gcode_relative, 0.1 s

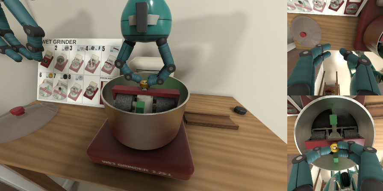R 407 -17 180, 0 0 -100, -20 -98 0, 14, tips 0 -18 130, 12 13 131, -12 13 131. L 438 243 243, 1 0 -100, -21 -98 0, 22, tips 0 20 146, 12 -19 147, -12 -19 146. Base. Head -2 32. Camera 197 -4 276, 85 -4 -53, -4 -100 0

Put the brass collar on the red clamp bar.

T1 G91 G1 X0.0 Y0.2 Z-3.1 A0.0 B0.0 C0.0 S0.0
T2 G91 G1 X0.0 Y0.0 Z0.0 A0.0 B0.0 C0.0 S21.7
